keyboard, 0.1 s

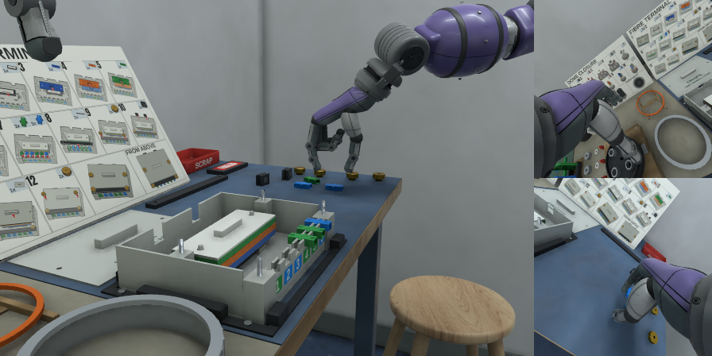R 114 186 806, 0 100 0, -94 0 34, 25, tips 14 19 124, 15 74 126, 6 43 74, -10 40 66. L -162 -10 261, 0 100 0, 90 0 -43, 96, tips 15 12 123, 21 -106 124, 4 -106 125, -13 -107 122. Base. Camera 245, 0 25 97, 100 1 0

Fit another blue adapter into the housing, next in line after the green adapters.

R> d2 f8 w9
